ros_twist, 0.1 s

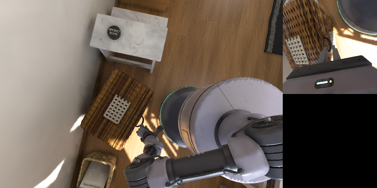R 304 -135 353, 0 -31 -95, -43 86 -28, 18. Camera 244 -240 1441, -3 -6 -100, -84 54 -1

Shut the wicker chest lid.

twist: {linear: {x: -0.001, y: -0.001, z: 0.005}, angular: {x: 0.00, y: 0.00, z: 0.00}}
gripper: {position: 0.018}
